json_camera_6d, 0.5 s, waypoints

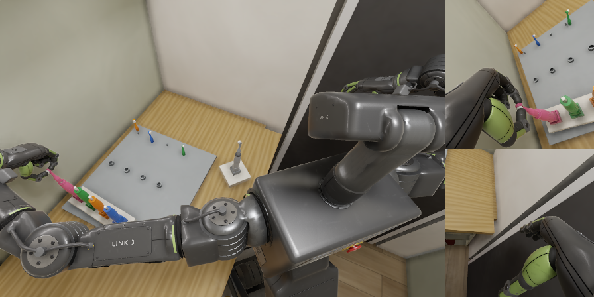R 435 -132 735, -5 58 81, -57 -68 45, 96, tips 15 -12 123, 21 106 124, 4 106 125, -13 107 122, -28 104 102. L -518 70 672, -4 59 80, -32 75 -57, 1, tips 18 -33 107, 19 -55 109, 7 -44 65, -10 -41 58, -21 -40 52. Base. Camera 848, 5 -58 -81
{"right": {"position": [0.435, -0.132, 0.735], "rotation": [-0.819, 0.445, -0.363, -0.572, -0.683, 0.455], "gripper": 0.096, "thumb": [0.015, -0.012, 0.123], "index": [0.021, 0.106, 0.124], "middle": [0.004, 0.106, 0.125], "ring": [-0.013, 0.107, 0.122], "little": [-0.028, 0.104, 0.102]}, "left": {"position": [-0.518, 0.070, 0.672], "rotation": [0.946, 0.282, -0.157, -0.320, 0.753, -0.574], "gripper": 0.001, "thumb": [0.018, -0.033, 0.107], "index": [0.019, -0.055, 0.109], "middle": [0.007, -0.044, 0.065], "ring": [-0.010, -0.041, 0.058], "little": [-0.021, -0.040, 0.052]}, "base": [0.000, 0.000, 0.000]}

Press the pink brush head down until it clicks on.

{"right": {"position": [0.435, -0.132, 0.734], "rotation": [-0.819, 0.445, -0.363, -0.572, -0.683, 0.454], "gripper": 0.096, "thumb": [0.015, -0.012, 0.123], "index": [0.021, 0.106, 0.124], "middle": [0.004, 0.106, 0.125], "ring": [-0.013, 0.107, 0.122], "little": [-0.028, 0.104, 0.102]}, "left": {"position": [-0.518, 0.071, 0.672], "rotation": [0.980, 0.182, -0.080, -0.194, 0.788, -0.584], "gripper": 0.000, "thumb": [0.019, -0.037, 0.104], "index": [0.021, -0.044, 0.102], "middle": [0.007, -0.045, 0.062], "ring": [-0.011, -0.042, 0.056], "little": [-0.021, -0.041, 0.051]}, "base": [0.000, 0.000, 0.000]}
